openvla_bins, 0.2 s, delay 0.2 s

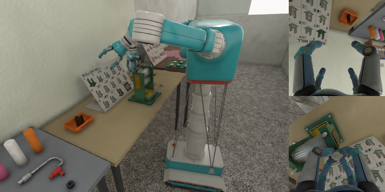R -70 -177 1077, 5 87 49, -99 -3 16, 22, tips 0 -18 122, 17 0 122, 0 18 122, -18 0 122. L -198 -199 859, -73 55 40, 40 82 -40, 96, tips 0 55 123, 55 0 123, 0 -55 123, -55 0 123. Base. Camera 619, -6 -87 -49

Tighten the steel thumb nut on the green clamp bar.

128 128 128 131 189 164 14 128 128 128 128 128 128 128 128 128 128 128 128 128 128 128 128 128 128 195 128 128 128 128 128 128 128 128 128 128 128 128 128 128 128
